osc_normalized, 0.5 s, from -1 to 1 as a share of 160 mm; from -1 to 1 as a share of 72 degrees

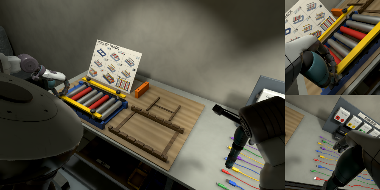R 635 -257 320, 0 0 -100, 100 0 0, 119, tips 21 -14 152, 30 130 154, 6 130 155. L 431 670 129, 1 3 -100, -100 8 -1, 19, tips 21 -38 153, 30 -76 154, 5 -78 155. Base. Camera 128 -288 795, 59 55 -59, 72 -70 6

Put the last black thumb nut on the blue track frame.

[0.000, 0.000, 0.000, 0.000, 0.000, 0.000, -1.00, 0.000, 0.000, 0.000, 0.000, 0.000, 0.000, 0.000, 0.000, 0.000, -0.007, -0.002, 0.002, 0.005, -0.004, -0.115, 0.62, 0.001, 0.109, 0.028, 0.002, -0.051, 0.013, -0.006, -0.070, 0.020, 0.000, 0.000, 0.000]
